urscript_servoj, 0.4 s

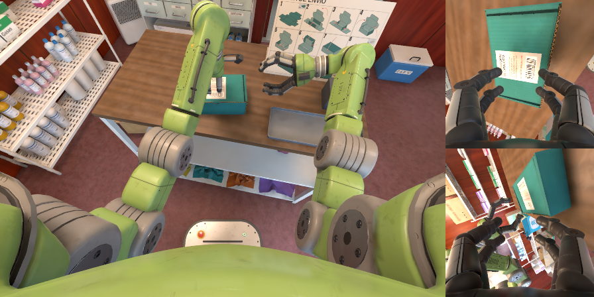R joints 20 12 75 13 119 -132 159, 599 -144 181, 14 92 -36, -32 -31 -90, 56, tips 18 -37 146, 18 36 146, -18 36 146, -18 -36 147. L joints -20 15 70 37 41 -131 65, 626 29 142, 31 0 -95, -95 0 -31, 60, tips 18 38 146, 18 -38 146, -18 -38 147, -18 38 147. Torso joints 629. Base. Head 0 63. Camera 100 -2 635, 45 0 -89, 0 -100 0
servoj([0.3530, 0.2098, 1.3055, 0.2351, 2.0686, -2.3002, 2.7798]) # right
rq_move(141) # right
set_thumb([0.018, -0.037, 0.146]) # right
set_index([0.018, 0.036, 0.146]) # right
set_middle([-0.018, 0.036, 0.146]) # right
set_ring([-0.018, -0.036, 0.147]) # right
servoj([-0.3480, 0.2554, 1.2304, 0.6373, 0.7215, -2.2892, 1.1353]) # left
rq_move(133) # left
set_thumb([0.018, 0.038, 0.146]) # left
set_index([0.018, -0.038, 0.146]) # left
set_middle([-0.018, -0.038, 0.147]) # left
set_ring([-0.018, 0.038, 0.147]) # left
set_torso([0.629])
set_base([0.000, 0.000, 0.0000])
set_head([0.0001, 1.0980])

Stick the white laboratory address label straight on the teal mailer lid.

servoj([0.3856, 0.1741, 1.3632, 0.2174, 2.1148, -2.3605, 2.8153]) # right
rq_move(134) # right
set_thumb([0.018, -0.038, 0.146]) # right
set_index([0.018, 0.037, 0.146]) # right
set_middle([-0.018, 0.038, 0.146]) # right
set_ring([-0.018, -0.037, 0.147]) # right
servoj([-0.3802, -0.1527, 1.6071, 0.8491, 0.7827, -2.4546, 1.2380]) # left
set_thumb([0.018, 0.039, 0.147]) # left
set_base([0.000, 0.000, 0.0001])
